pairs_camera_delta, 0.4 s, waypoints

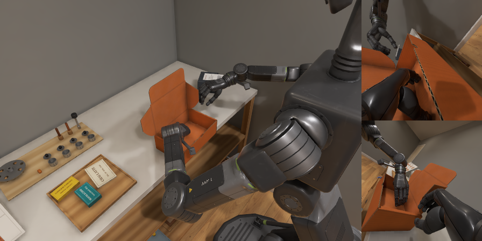R 117 -88 1175, -48 78 39, -78 -19 -60, 23, tips 15 27 125, 21 66 125, 4 66 125, -12 66 122, -27 69 109. L -12 95 1139, -29 49 82, -63 56 -55, 88, tips 8 5 123, 17 -99 125, 4 -97 126, -12 -99 121, -28 -99 105. Base. Camera 1639, -5 -76 -64

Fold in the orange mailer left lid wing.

R: position x=+40 y=+25 z=-32 rotation rx=+3.5 ry=-0.9 rz=-2.6 grip=+8 thumb thumb_x=+0 thumb_y=-4 thumb_z=+0 index index_x=+0 index_y=+5 index_z=+0 middle middle_x=+0 middle_y=+5 middle_z=+0 ring ring_x=+0 ring_y=+5 ring_z=+0 little little_x=+0 little_y=+3 little_z=+0 | L: position x=+0 y=-1 z=-8 rotation rx=-1.4 ry=+0.4 rz=-0.1 grip=-4 thumb thumb_x=+7 thumb_y=-3 thumb_z=+2 index index_x=+4 index_y=+3 index_z=+1 middle middle_x=+0 middle_y=-1 middle_z=+0 ring ring_x=+0 ring_y=+0 ring_z=+0 little little_x=+0 little_y=+0 little_z=+0 | base forward=+0 left=+0 turn_left=+0.0
